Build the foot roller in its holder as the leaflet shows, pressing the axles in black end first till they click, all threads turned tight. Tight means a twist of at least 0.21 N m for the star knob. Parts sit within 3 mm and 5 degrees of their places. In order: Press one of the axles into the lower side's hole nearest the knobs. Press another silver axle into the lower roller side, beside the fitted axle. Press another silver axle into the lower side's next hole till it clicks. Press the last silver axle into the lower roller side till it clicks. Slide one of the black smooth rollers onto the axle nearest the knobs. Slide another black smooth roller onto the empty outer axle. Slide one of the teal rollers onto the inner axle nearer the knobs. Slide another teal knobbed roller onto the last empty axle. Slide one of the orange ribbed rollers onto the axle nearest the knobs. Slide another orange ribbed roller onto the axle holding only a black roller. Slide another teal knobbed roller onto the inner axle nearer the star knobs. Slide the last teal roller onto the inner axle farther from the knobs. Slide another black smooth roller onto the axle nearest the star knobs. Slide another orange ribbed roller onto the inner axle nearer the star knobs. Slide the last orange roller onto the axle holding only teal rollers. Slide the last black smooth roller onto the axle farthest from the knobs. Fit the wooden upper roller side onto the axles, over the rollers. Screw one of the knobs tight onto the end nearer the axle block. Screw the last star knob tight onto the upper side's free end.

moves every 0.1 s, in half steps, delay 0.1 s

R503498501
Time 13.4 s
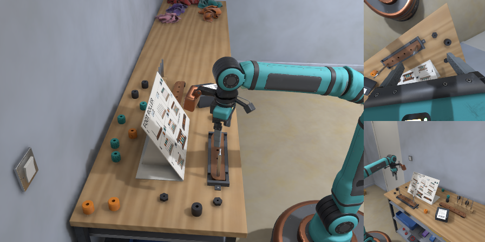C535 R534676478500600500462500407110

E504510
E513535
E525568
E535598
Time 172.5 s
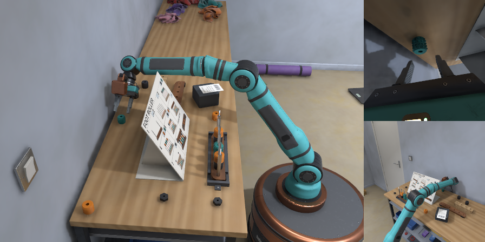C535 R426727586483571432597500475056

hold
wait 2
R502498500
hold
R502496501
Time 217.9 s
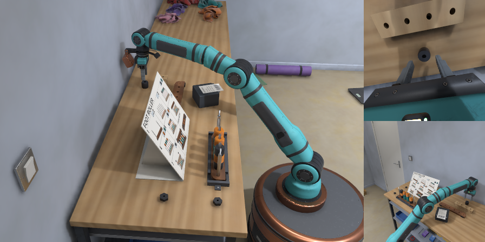C535 R446726675500600500493500400056

R502558500
R502546498
R502526498
R502512498
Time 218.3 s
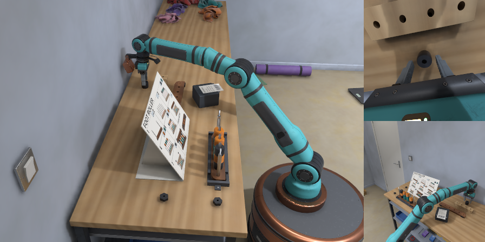C535 R446735675500600500493500400056

hold
hold
hold
R502498498500500502460
R502498498500500502460
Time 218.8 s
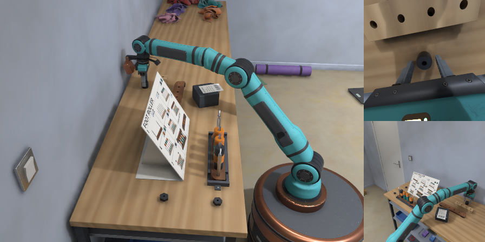C535 R446736675500600500493500400056

R502498498500500500460
R502498500500500500461
hold
hold
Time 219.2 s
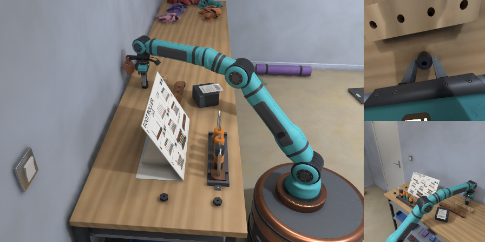C535 R446736675500600500493500400038

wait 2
R505466488
R512436475
R528412448
R543408423
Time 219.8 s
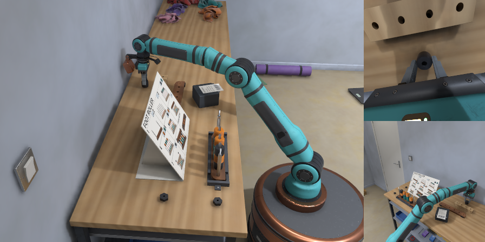C535 R446732673500600500493500400038

R552410406
R555414398
R555414398
R557414398
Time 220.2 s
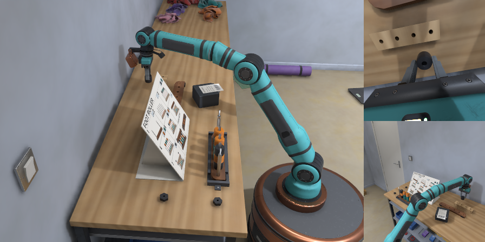C535 R454718660499600500493500400038

R555414398
R557414398
R557414398
R557414398
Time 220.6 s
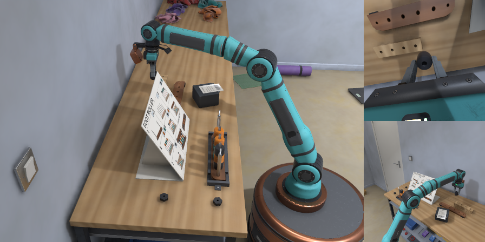C535 R463704643499600500493500400038

R557416396
R559420396
R565428393
R569436393
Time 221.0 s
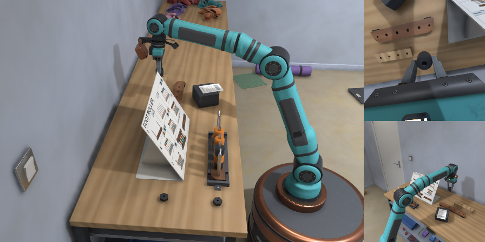C535 R472690625499600500493500400038

R574446389
R576456388
R582470388
R584482388
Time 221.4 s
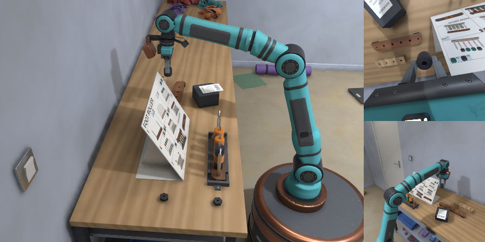C535 R484681607500600500493500400038

R588494390
R591504391
R593516393
R593526395
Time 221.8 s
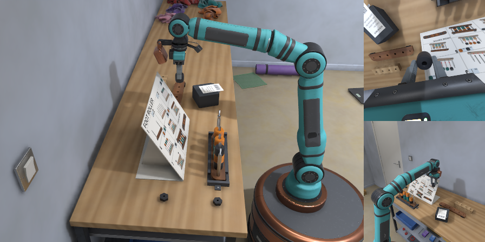C535 R498679588499600500493500400038

R593532399
R593536401
R593538401
R593540399
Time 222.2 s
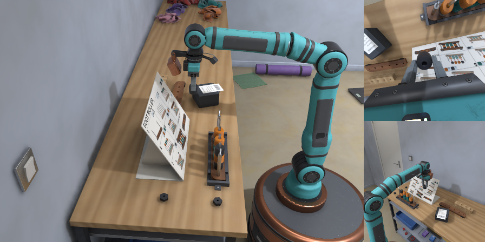C535 R514685570499600500493500400038

R593538399
R591538401
R588536408
R577532420
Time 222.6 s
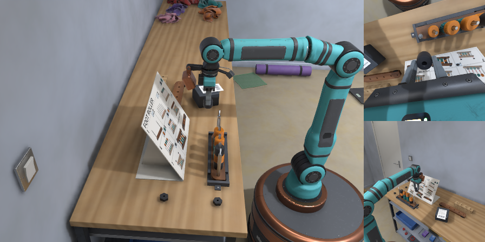C535 R529692553499600500493500400038

R552520446
R528508472
hold
hold
